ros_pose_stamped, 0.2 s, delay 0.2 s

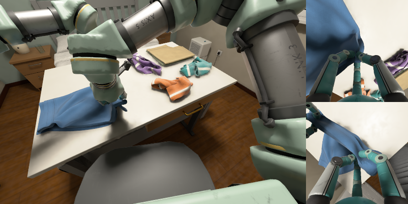R 422 103 949, 44 16 -88, -83 -30 -47, 2, tips 0 -6 146, 16 4 145, -4 3 147. L 602 162 948, 23 8 -97, 91 33 24, 7, tips 0 4 147, 10 -8 146, -15 -8 145. Base. Head -8 48. Camera 104 -9 1260, 66 -9 -75, -14 -99 0
right_pose: {position: {x: 0.4219, y: 0.1035, z: 0.9489}, orientation: {x: -0.795, y: 0.557, z: -0.140, w: 0.197}}
right_gripper: {position: 0.0019}
right_thumb: {thumb_x: 0.0000, thumb_y: -0.0058, thumb_z: 0.1460}
right_index: {index_x: 0.0158, index_y: 0.0041, index_z: 0.1453}
right_middle: {middle_x: -0.0035, middle_y: 0.0031, middle_z: 0.1468}
left_pose: {position: {x: 0.6020, y: 0.1619, z: 0.9479}, orientation: {x: 0.570, y: 0.812, z: 0.098, w: 0.072}}
left_gripper: {position: 0.0066}
left_thumb: {thumb_x: 0.0000, thumb_y: 0.0043, thumb_z: 0.1469}
left_index: {index_x: 0.0100, index_y: -0.0082, index_z: 0.1460}
left_middle: {middle_x: -0.0146, middle_y: -0.0080, middle_z: 0.1454}
base: {forward: 0.0000, left: 0.0000, turn_left: 0.000}
head: {pan: -0.141, tilt: 0.836}

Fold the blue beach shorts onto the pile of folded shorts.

right_pose: {position: {x: 0.4218, y: 0.1044, z: 0.9497}, orientation: {x: -0.795, y: 0.557, z: -0.139, w: 0.197}}
right_gripper: {position: 0.0346}
right_thumb: {thumb_x: 0.0000, thumb_y: 0.0214, thumb_z: 0.1260}
right_index: {index_x: -0.0187, index_y: -0.0112, index_z: 0.1194}
right_middle: {middle_x: 0.0292, middle_y: -0.0171, middle_z: 0.1137}
left_pose: {position: {x: 0.6014, y: 0.1631, z: 0.9494}, orientation: {x: 0.570, y: 0.812, z: 0.101, w: 0.070}}
left_gripper: {position: 0.0305}
left_thumb: {thumb_x: 0.0000, thumb_y: -0.0248, thumb_z: 0.1253}
left_index: {index_x: -0.0215, index_y: 0.0131, index_z: 0.1174}
left_middle: {middle_x: 0.0178, middle_y: 0.0106, middle_z: 0.1199}
base: {forward: 0.0001, left: -0.0001, turn_left: 0.000}
head: {pan: -0.142, tilt: 0.836}
